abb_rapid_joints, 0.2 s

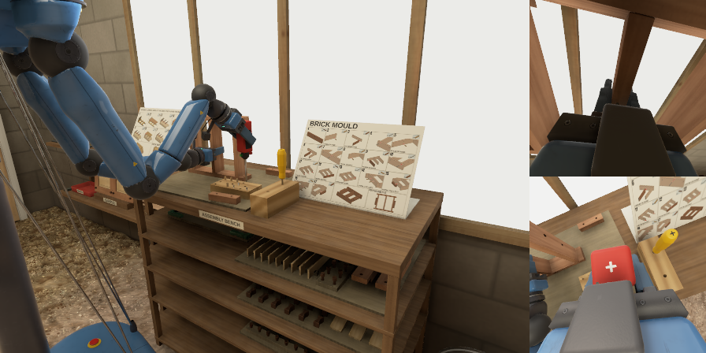R joints -4 17 122 -4 -94 3, 617 -190 225, 70 -1 -71, -1 -100 0, 46. L joints -19 14 76 -90 -33 -90, 716 132 123, 97 25 0, -25 97 0, 22. Torso joints 642. Base. Camera -122 -1107 455, 63 71 -30, 74 -67 -3
T_ROB_R: MoveAbsJ [-4.2,17.0,121.8,-3.6,-94.0,3.1], vmax, fine, tool0;
T_ROB_R: g_MoveTo 46.1;
T_ROB_L: MoveAbsJ [-18.5,14.0,75.9,-90.2,-33.2,-89.8], vmax, fine, tool0;
T_ROB_L: g_MoveTo 22.1;
Set_torso [641.5];
Set_base [0.0,0.0,0.0];

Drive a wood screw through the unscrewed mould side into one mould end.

T_ROB_R: MoveAbsJ [-4.2,16.2,121.7,-3.5,-93.0,3.1], vmax, fine, tool0;
T_ROB_R: g_MoveTo 36.5;
T_ROB_L: MoveAbsJ [-18.5,14.0,75.7,-90.7,-33.2,-89.4], vmax, fine, tool0;
T_ROB_L: g_MoveTo 0.0;
Set_base [0.0,-0.1,0.0];
